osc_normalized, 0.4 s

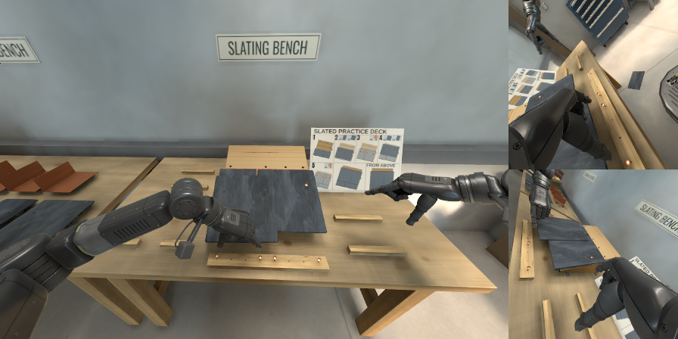R 488 -350 980, 20 24 -95, 60 73 31, 72, tips 15 -12 123, 15 106 124, 6 44 75, -10 40 66, -22 38 60. L 418 60 877, 14 0 -99, -4 100 -1, 70, tips 15 12 123, 15 -103 124, 6 -43 74, -10 -40 67, -21 -39 60. Base. Head 3 28. Camera 138 3 1330, 83 5 -56, 5 -100 -1

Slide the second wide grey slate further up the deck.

[0.000, 0.000, 0.000, 0.000, 0.000, 0.000, -0.49, 0.000, 0.000, 0.000, 0.000, 0.000, 0.000, 0.000, 0.000, 0.000, 0.000, 0.000, 0.000, 0.000, 0.000, 0.000, 0.076, 0.004, -0.126, 0.000, 0.000, 0.000, -0.47, 0.000, 0.000, 0.000, 0.000, 0.000, 0.000, 0.000, 0.000, 0.000, 0.000, 0.000, 0.000, 0.000, 0.000, 0.000, 0.000, 0.000, 0.000, 0.000, 0.000]
